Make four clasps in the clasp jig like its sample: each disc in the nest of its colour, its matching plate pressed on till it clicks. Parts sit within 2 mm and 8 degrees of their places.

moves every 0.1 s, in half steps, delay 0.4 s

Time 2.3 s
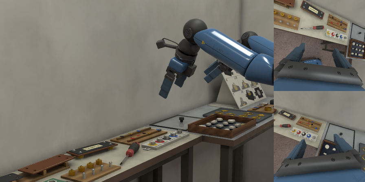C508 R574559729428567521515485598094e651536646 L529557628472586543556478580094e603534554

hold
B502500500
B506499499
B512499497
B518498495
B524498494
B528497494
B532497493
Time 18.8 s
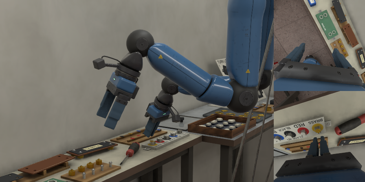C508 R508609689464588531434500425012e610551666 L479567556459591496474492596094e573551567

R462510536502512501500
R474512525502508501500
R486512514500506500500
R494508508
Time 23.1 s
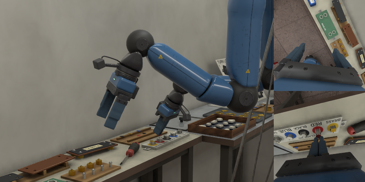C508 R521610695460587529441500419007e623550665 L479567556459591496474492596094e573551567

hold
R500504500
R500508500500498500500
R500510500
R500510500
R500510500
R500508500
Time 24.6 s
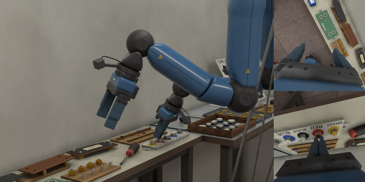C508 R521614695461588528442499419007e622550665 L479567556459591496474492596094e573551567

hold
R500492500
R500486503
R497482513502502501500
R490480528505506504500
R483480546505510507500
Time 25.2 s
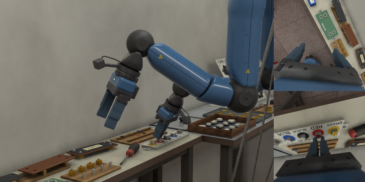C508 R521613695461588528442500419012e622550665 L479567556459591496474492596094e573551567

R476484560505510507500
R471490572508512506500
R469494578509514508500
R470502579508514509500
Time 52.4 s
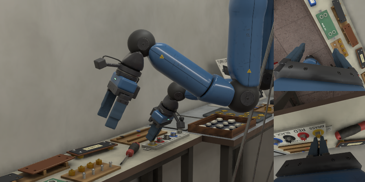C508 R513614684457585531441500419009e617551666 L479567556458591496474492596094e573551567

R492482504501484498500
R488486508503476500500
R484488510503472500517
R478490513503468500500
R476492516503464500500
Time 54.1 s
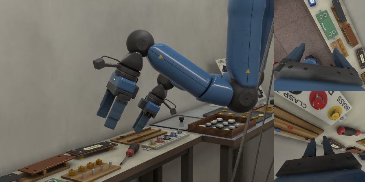C508 R498607694448586496520508402026e603550670 L479567557459591496474492596094e573551567

R480504517503462503500
R480504517503462503500
R480504517503464503500
R480504517503464503500
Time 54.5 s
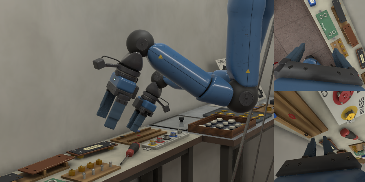C508 R494608697450585485547511412026e594548675 L479567556459591496474492596094e573551567

R482506516503464503500
R483508514503464503500
R486510514502468501500
R488510514502474501500
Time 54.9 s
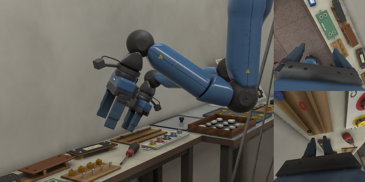C508 R489609701455585473569514429026e584544682 L479567557459591496474492596094e573551567

R491510511502482501500
R492508506502490501500
R493506505
R497504503
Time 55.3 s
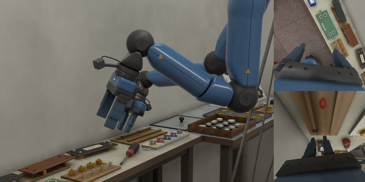C508 R486611704462585463585516449026e574537689 L479567556459591496474492596094e573551567

R502502501500500500500
hold
hold
hold
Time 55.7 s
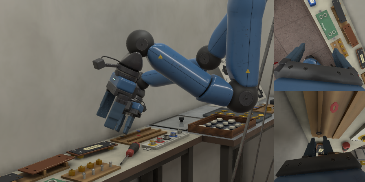C508 R484613706464585461588517455026e570534692 L479567557459591496474492596094e573551567

hold
R500504500500498500500
R500508500
R500510500500498500500
R500512500
R502512501
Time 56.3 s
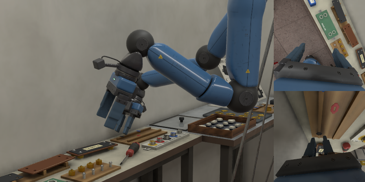C508 R484613706464584461588517456026e570534692 L479567557459591496474492596094e573551567

R502508501
R500504500
hold
hold
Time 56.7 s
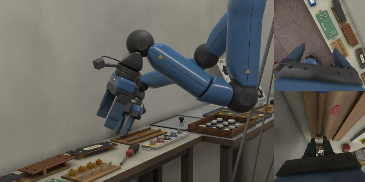C508 R484616706464584460589517457026e568533693 L479567557459591496474492596094e573551567

R500500500501500498492
R500500500
hold
hold
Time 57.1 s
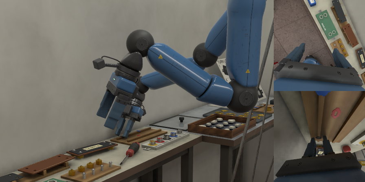C508 R484617706464584460589517457026e568532693 L479567557459591496474492596094e573551567

R500498500
R500492500
R502486501
R504486501500506500500
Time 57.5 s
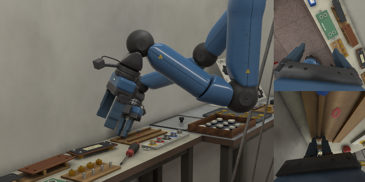C508 R484617706465585461589517457019e568532693 L479567556459591496474492596094e573551567

R508486499500514500500
R513484497500522500500
R518482497499530502500
R525482498499534502500
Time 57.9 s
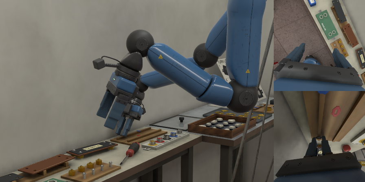C508 R484615706464585461588517456019e570534692 L479567557459591496474492596094e573551567

R528484497500536500500
R528488497500538500500
R530490499500538500500
R531492497500536500500
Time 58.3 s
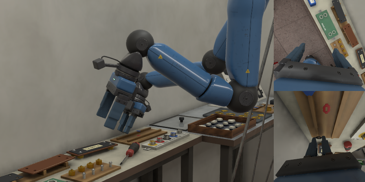C508 R488611706457585468578517440019e581542685 L479567557459591496474492596094e573551567

R531494497500536500500
R533496498500538500500
R531496500500538500500
R533496498500536500500
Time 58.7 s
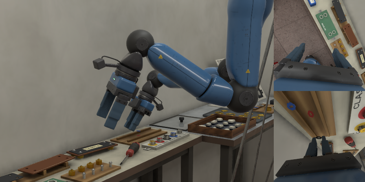C508 R494608706450585482558517421019e594547677 L479567556459591496474492596094e573551567

R534496500500536500500
R533498501500538500500
R531500500500538500500
R534502500500538500500
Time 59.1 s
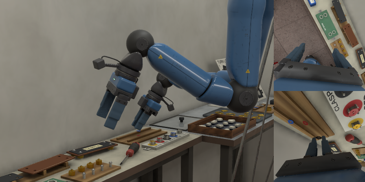C508 R501607705447585496534517407019e605550671 L479567556459591496474492596094e573551567

R535502498500536500500
R535502498500536500500
R534502500500538500500
R536504501500538500500
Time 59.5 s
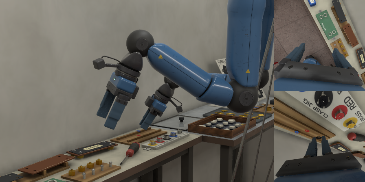C508 R509607705448585512506517402019e613551667 L479567556459591496474492596094e573551567

R536506501500538500500
R534508500500538500500
R534508500500536500500
R530506499500532500500
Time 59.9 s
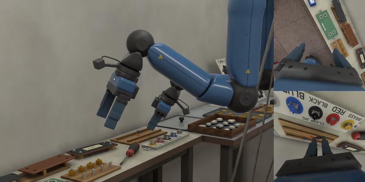C508 R516608705454585526478517404019e620551664 L479567556459591496474492596094e573551567

R527508499500528500500
R521508499500518500500
R517510498500508500500
R511506499500504500500
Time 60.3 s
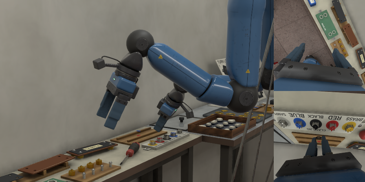C508 R524609705462585537453517414019e623550664 L479567556459591496474492596094e573551567

R506504499
hold
hold
hold
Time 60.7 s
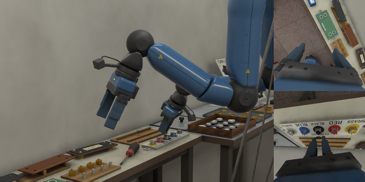C508 R528611705467585542443517420019e625550664 L479567556459591496474492596094e573551567

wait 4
R500504500
R501510498499500502500
R503510500
R503510500
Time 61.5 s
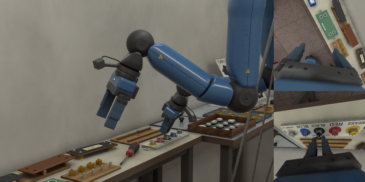C508 R529612705467585542443517420019e625550664 L479567556459591496474492596094e573551567

R500506500
R500502500498500499507
R500500500
R500500500500500500500
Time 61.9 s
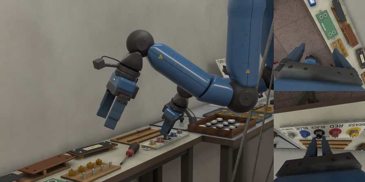C508 R529614705467585541443517420019e625550664 L479567556459591496474492596094e573551567

hold
hold
hold
hold
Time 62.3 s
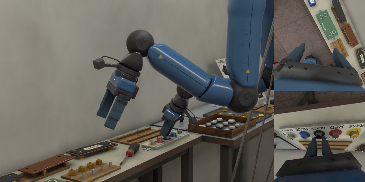C508 R529614705467585541443516420025e625550664 L479567556459591496474492596094e573551567

hold
R500496500493500505500
R499490502489500509500
R500490503486502514500
R499492502484502516500
R499494502490500512500
